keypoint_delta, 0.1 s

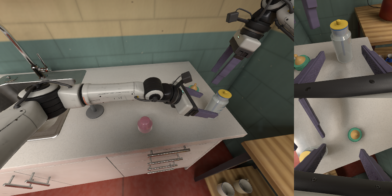R 303 281 408, -21 98 4, 38 4 92, 92. L 246 350 296, 88 46 15, 17 0 -99, 100. Base. Camera 435, 0 73 69, 100 0 0

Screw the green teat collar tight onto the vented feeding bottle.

R476523527532505489504500498 L500500500500499500500500500 B500500500
